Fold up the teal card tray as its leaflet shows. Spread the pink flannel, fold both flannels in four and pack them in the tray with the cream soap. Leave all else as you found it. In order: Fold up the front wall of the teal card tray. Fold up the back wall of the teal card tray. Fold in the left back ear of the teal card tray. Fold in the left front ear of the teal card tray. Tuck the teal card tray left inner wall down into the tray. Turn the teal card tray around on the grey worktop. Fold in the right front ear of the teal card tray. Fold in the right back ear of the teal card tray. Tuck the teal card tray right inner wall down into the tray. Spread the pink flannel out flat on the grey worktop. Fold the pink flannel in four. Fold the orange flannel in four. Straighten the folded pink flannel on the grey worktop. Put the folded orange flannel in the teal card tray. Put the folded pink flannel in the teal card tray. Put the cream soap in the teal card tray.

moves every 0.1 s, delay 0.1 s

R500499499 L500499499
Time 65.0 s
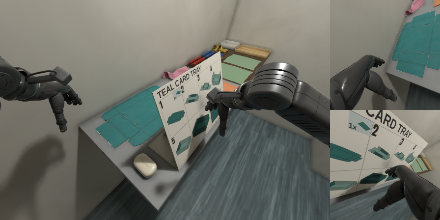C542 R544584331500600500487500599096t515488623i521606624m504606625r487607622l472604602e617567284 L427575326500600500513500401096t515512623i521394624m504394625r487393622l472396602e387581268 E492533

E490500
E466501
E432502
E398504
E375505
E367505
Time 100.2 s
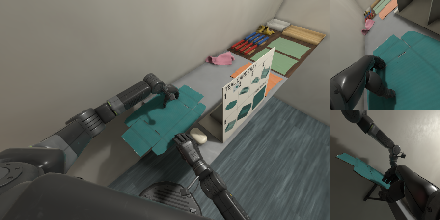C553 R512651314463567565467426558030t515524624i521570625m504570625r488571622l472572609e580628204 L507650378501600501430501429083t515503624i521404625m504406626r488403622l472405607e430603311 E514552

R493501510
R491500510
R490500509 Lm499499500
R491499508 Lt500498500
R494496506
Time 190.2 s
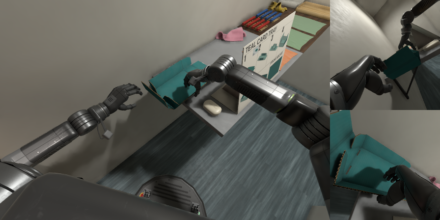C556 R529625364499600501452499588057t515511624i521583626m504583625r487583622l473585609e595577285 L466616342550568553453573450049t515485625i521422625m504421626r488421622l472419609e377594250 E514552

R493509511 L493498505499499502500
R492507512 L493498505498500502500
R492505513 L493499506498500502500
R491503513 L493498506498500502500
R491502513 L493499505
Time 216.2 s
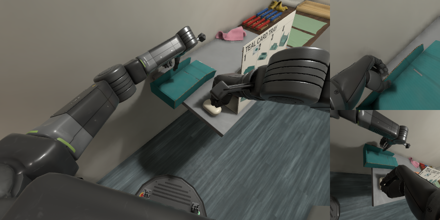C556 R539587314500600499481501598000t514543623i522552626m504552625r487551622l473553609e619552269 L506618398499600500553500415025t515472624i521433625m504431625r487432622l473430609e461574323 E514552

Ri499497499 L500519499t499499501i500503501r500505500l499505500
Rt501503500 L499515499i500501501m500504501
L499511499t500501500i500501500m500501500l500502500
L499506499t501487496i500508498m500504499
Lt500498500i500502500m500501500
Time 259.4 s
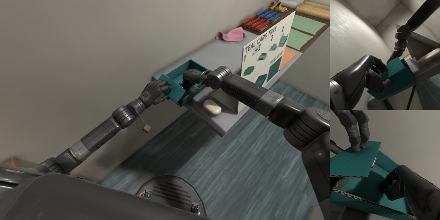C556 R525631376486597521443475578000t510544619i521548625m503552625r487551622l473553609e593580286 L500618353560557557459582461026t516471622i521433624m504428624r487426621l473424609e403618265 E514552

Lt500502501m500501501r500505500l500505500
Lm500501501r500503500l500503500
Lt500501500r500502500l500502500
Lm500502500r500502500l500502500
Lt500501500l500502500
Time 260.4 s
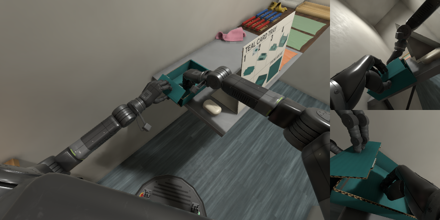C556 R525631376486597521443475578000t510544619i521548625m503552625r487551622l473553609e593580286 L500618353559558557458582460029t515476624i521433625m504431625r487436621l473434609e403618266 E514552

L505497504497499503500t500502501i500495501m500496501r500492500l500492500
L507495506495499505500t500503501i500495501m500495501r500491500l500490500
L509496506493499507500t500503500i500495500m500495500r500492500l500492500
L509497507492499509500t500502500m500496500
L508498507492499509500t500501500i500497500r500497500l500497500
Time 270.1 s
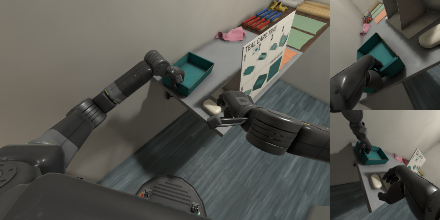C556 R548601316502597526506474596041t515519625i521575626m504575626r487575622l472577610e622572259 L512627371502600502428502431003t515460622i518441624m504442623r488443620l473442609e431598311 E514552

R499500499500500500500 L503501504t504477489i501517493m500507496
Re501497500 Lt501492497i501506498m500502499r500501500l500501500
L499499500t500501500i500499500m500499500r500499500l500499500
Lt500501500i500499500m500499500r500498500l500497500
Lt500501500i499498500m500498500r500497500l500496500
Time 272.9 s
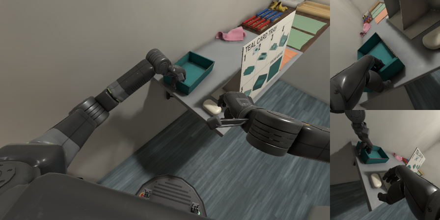C556 R549602316502597525507474596042t515518624i521575626m504575626r487575622l472577610e622571259 L513627373502600502428502430027t515474624i521433626m504432625r488432621l473430609e433598312 E514552

L498472499499494501500
L497470499499493501500
L496473498499493501500
L493482495e496491504
L491490492e491495501
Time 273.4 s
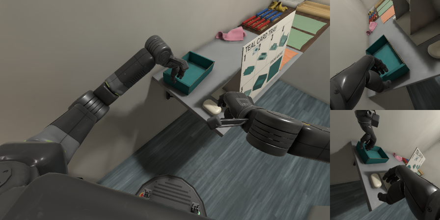C556 R549602316502597525507474596042t515518624i521575626m504575626r487575622l472577610e622571259 L512614372500600501436501423027t515474624i521433626m504432625r488432621l473430609e434593315 E514552

L492497493
L497501496499500500500
L500504499
L500506500
L500507499
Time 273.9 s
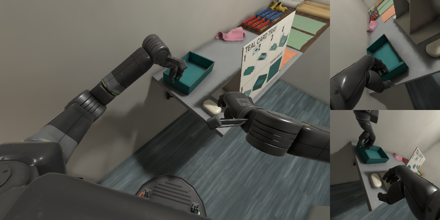C556 R549602316502597525507475596042t515518624i521575626m504575626r487575622l472577610e622572259 L510614371500600500436500423027t515474624i521433626m504432625r488432621l473430609e431593315 E514552

L499506499
hold
Li500499500
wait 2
L498498498i500498500
L498492498t500501500i500497500m500499500r499499500
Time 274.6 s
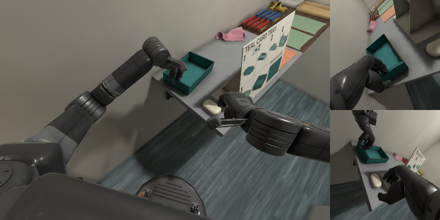C556 R549602316502597525507474596042t515518624i521575626m504575626r487575622l472577610e622572259 L510615371500600501436501423027t515474624i521433625m504432625r488432621l473430609e431594314 E514552

L497486498501499500500
L497482497503497499500t500503500i500497500m500497500r500497500l499497501
L496485494507493498500i500498500m500497500
L496491491510489496500t500503500i500498500m500497500r500497500l500497500
L496495489512487495500t500504500i500497500m500496500r500496500l500497500
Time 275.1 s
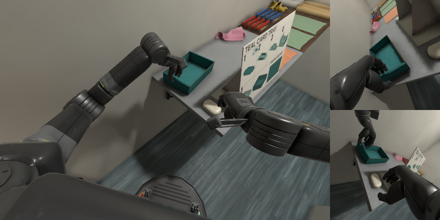C556 R549602316502597525507474596042t515518624i521575626m504575626r487575622l472577610e622571259 L509609370501600504440504420032t515477624i521429625m504430625r488429621l472427609e430593314 E514552

L495496488512487495500t500503500i500498500r500497500
L495496486513487495500t500505500i500496500m500496500r500496500l500495500
L495497484513487495500t500502500i500498500m500498500r500498500l500497500
L496498482513487495500t500505500i500495500m500495500r500495500l500495500
L495498480512487495500t500502500i500498500m500498500r500498500l500498500
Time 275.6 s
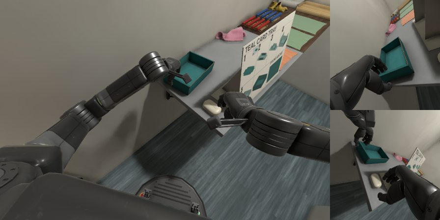C556 R549602316502597525507474596042t515518624i521575626m504575626r487575622l472577610e622571259 L507608366506597524457524413041t515481624i521425625m504425625r488425621l473423609e426600308 E514552

L495499478512487495500t500506500i500494500m500495500r500494500l500495500
L494499477512487496500t500502500i500498500m500498500r500498500l500498500
L495500475513487496500t501506500i500494500m500494500r500494500l500494500e503517485
L494500475512487496500t501502500i500498500m500498500r500498500l500499500e504515485
L495500477510489496500t500505500i500495500m500495500r500495500l500497500e505514486
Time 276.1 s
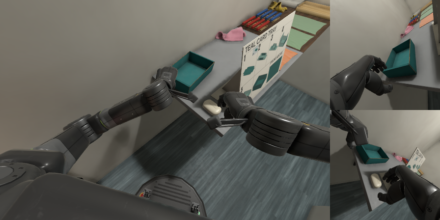C556 R549602316502597525507475596042t515518624i521575626m504575626r487575622l472577610e622572259 L505607357506589545480545413051t514486624i521420625m504420625r488419621l473417609e426609300 E514552

L496499483508492497500l500497500e505511489
L498500490t500503500e503506494
L499500496502498500500e501502498
L499499499500499500500
Ll500499499
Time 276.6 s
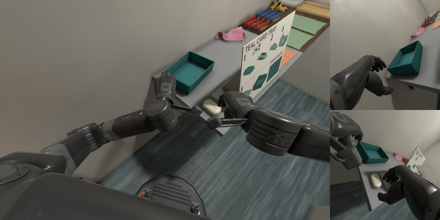C556 R549602316502597526507474596042t515518624i521575626m504575626r487575622l472577610e622571259 L503607349504582558494558418062t515491624i521415625m504415625r487414621l472411609e427613296 E514552

hold
R499497500e498504499 L500496500e503503495
R499490500e495509496 L500490500l499497499e509507482
R499482499e492509492 L500482499l499497499e514505471
R500474498e490505490 L499474499e518499466
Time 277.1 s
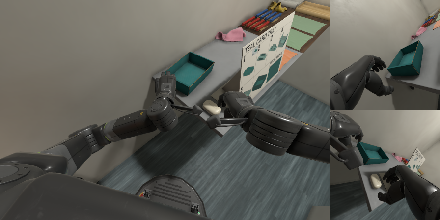C556 R549602316502597525507474596042t515518624i521575626m504575626r487575622l472577610e622573259 L503607349503582557495557418062t515492624i521415625m504415625r487414621l473414610e429615293 E514552

R500469498e489500491 L499469499501500500500e520494468
R499470499e490497493 L499471499e519491472
R499474500e490494494 L499474500e516488476
R499478501e492493493 L499478500e513486479
R499478501e491493493 L499478500e514485479
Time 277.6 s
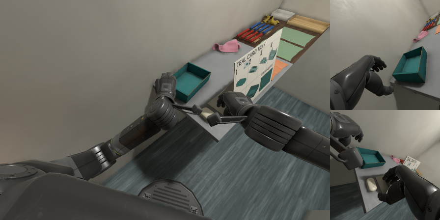C554 R550600320502597526507474596042t515518624i521575626m504575626r487575622l472577610e618586260 L504605353503582558494558418062t515492624i521415625m504415625r487414621l473414610e439625284 E514552

R499478500e491494493 L500479500e515485478
R500478500e489496492 L499479500e518485475
R500483500e488498490 L499483500e518486471
R500491500e488506491 Le519492472
Re491508494 L499498500500500500500
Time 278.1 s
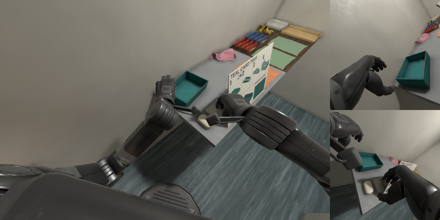C553 R551602323502597525507475596042t515518624i521575626m504575626r487575622l472577610e614595259 L505607356504582558494558418062t515492624i521415625m504415625r487414621l473414610e448629275 E514552

hold
L499498500
hold
hold
B500499500
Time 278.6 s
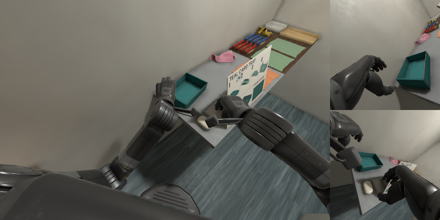C553 R551604323502597525507474596042t515518624i521575626m504575626r487575622l472577610e612599257 L505609356503582557494558418062t515492624i521415625m504415625r487414621l473414610e450631271 E514552

B499493500
B497484500
B495474500
B493465500
B491456500
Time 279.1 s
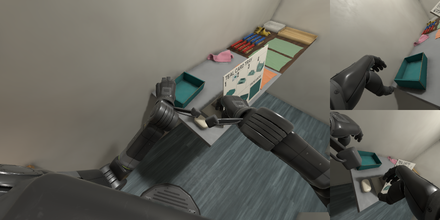C553 R551603323502597525507475596042t515518624i521575626m504575626r487575622l472577610e612599257 L506609356504582557494557418062t515492624i521415625m504415625r487414621l473414610e450631272 E514552

R502499498 B490449500
B489442500
B488439500
B487437500
B487435500
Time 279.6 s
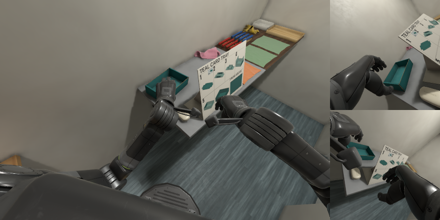C553 R551604323502597525507474596042t515518624i521575626m504575626r487575622l472577610e612599257 L505609356504582558494558418062t515492624i521415625m504415625r487414621l473414610e450631271 E514552

B488434500
B488435500
B488438500
B489445500
B490450500
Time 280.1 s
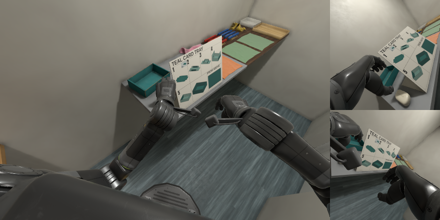C552 R550604324501597526507474596042t515518624i521575626m504575626r487575622l472577610e608599259 L505609356503582558494558419062t515492624i521415625m504415625r487414621l473414610e446631273 E514552

B492457500
B493465500
B495475500
B497484500
hold
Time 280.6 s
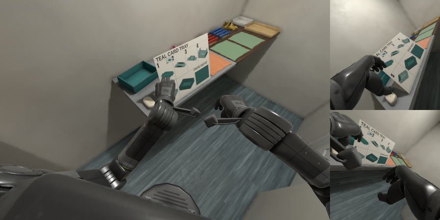C552 R550604324502597526507474596042t515518624i521575626m504575626r487575622l472577610e609599259 L504609357503582558494558419062t515492624i521415625m504415625r487414621l473414610e448631272 E514552

B502497500
B506496501
B511492501
B516489501
B520485500
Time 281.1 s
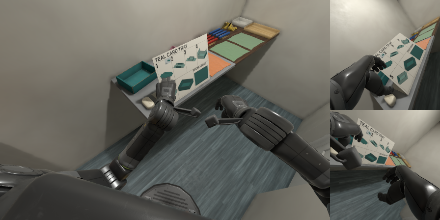C552 R551603324502597526507474596042t515518624i521575626m504575626r487575622l472577610e612599257 L505609357504582558494558419062t515492624i521415625m504415625r487414621l473414610e451631271 E514552

B524482501
B528479501
B532477501
B536474501
B540470501
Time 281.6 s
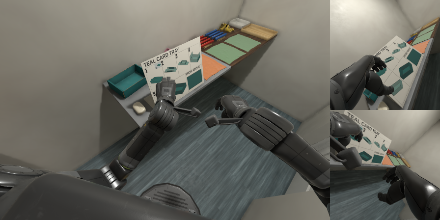C552 R551603324502597526507474596042t515518624i521575626m504575626r487575622l472577610e611599256 L505609357504582558494558419062t515492624i521415625m504415625r487414621l473414610e449631271 E514552

B542468502
B546466502
B549464502
B553461501
B555459502
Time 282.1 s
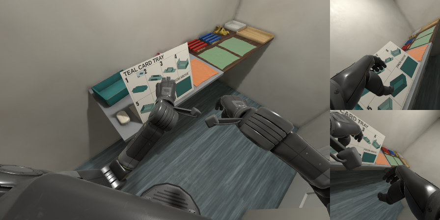C552 R551603324502597526507474596042t515518624i521575626m504575626r487575622l472577610e610599256 L505609357504582558494558419062t515492624i521415625m504415625r487414621l473414610e448631270 E514552

B556459502
B559457502
B560456502
B561455502
B563454502
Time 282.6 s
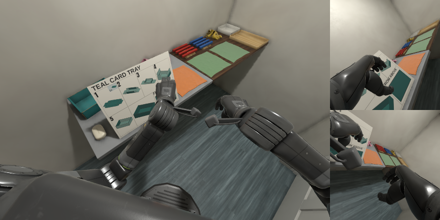C553 R551603323502597526507474596042t515518624i521575626m504575626r487575622l472577610e609599255 L505609356503582558494558418062t515492624i521415625m504415625r487414621l473414610e447631269 E514552

B564453502
B565453503
B565453503
B563453502
B563453502
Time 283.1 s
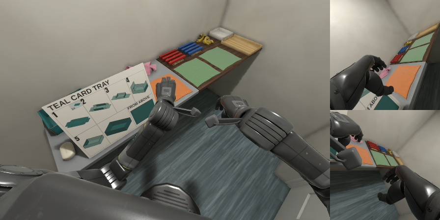C553 R550604323502597525507474596042t515518624i521575626m504575626r487575622l472577610e608599254 L505609356503582557494558418062t515492624i521415625m504415625r487414621l473414610e447631269 E514552

B563453502
B561455502
B560456502
B558458502
B556459502
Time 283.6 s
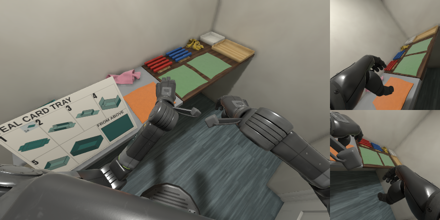C553 R550604323502597525507474596042t515518624i521575626m504575626r487575622l472577610e611599257 L505609356503582557494558418062t515492624i521415625m504415625r487414621l473414610e450631271 E514552

B553461502
B551463502
B548465501
B545467501
B542469501
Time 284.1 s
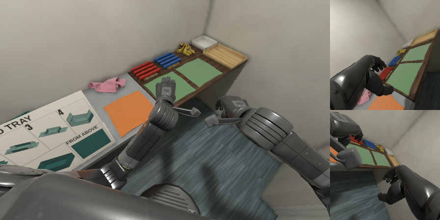C553 R550604323502597525507475596042t515518624i521575626m504575626r487575622l472577610e609599255 L505609356503582557494558418062t515492624i521415625m504415625r487414621l473414610e448631269 E514552

B539471502
B535474502
B531477501
B527480501
B522483501
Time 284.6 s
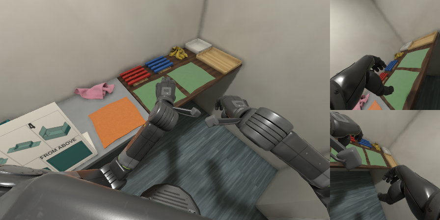C553 R550604323502597525507475596042t515518624i521575626m504575626r487575622l472577610e610599256 L505609356503582557494558418062t515492624i521415625m504415625r487414621l473414610e448631270 E514552

B518487501
B514490500
B510493500
hold
B502499503
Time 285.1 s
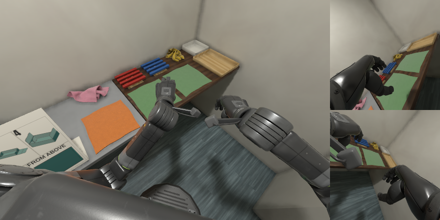C553 R550604323502597525507475596042t515518624i521575626m504575626r487575622l472577610e611599257 L505609356503582557494557418062t515492624i521415625m504415625r487414621l473414610e449631271 E514552

B503498510
B507496520
B512494530
B516493539
B519492549
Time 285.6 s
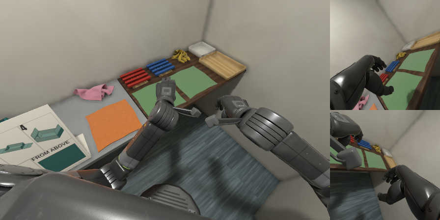C552 R551603324502597526507474596042t515518624i521575626m504575626r487575622l472577610e612599256 L505608357504582558494558419062t515492624i521415625m504415625r487414621l473414610e451631272 E514552

B521490557
B525489566
B527488572
B529488577
B531487580
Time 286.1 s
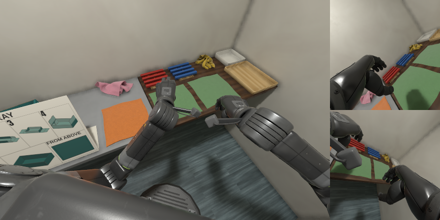C552 R551603324502597526507474596042t515518624i521575626m504575626r487575622l472577610e611599254 L505609357504582558494558419062t515492624i521415625m504415625r487414621l473414610e450631272 E514552

B532486584
B533486586
B533486587
B533487584
B532487583
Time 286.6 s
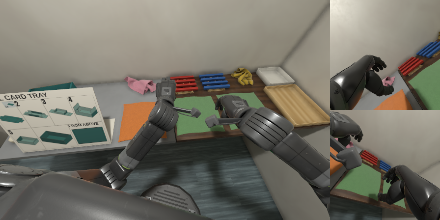C553 R550604323502597526507474596042t515518624i521575626m504575626r487575622l472577610e611599253 L505609356503582558494558418062t515492624i521415625m504415625r487414621l473414610e450631272 E514552

B530487580
B528488575
B526489569
B524489562
B521490555
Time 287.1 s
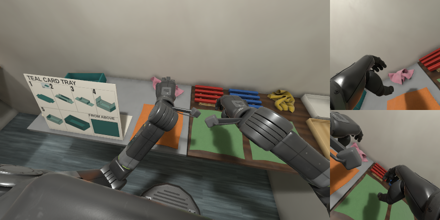C553 R550604323502597525507475596042t515518624i521575626m504575626r487575622l472577610e611599254 L505609356503582557494558418062t515492624i521415625m504415625r487414621l473414610e450631272 E514552

B518492547
B514494537
B510495527
B506497517
hold
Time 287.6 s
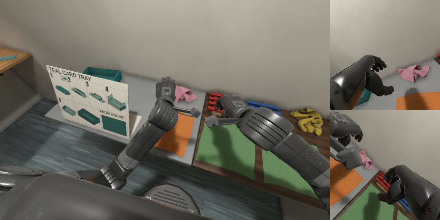C553 R550604323502597525507475596042t515518624i521575626m504575626r487575622l472577610e611599257 L505609356504582557494558418062t515492624i521415625m504415625r487414621l473414610e450631271 E514552

hold
hold
hold
hold
hold
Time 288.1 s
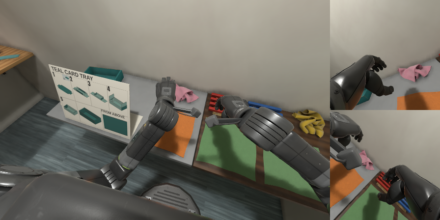C553 R551603324502597526507474596042t515518624i521575626m504575626r487575622l472577610e612599258 L505609356503582558494558418062t515492624i521415625m504415625r487414621l473414610e450631272 E514552

B501498505
B504492519
B508484538
B512478554
B514474563
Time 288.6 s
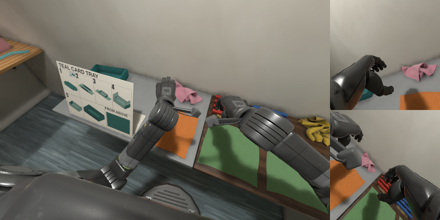C552 R551603324502597526507474596042t515518624i521575626m504575626r487575622l472577610e613599255 L505609357504582558494558419062t515492624i521415625m504415625r487414621l473414610e451631273 E514552

B516472567
B515473565
B513477555
B509484540
B504492521
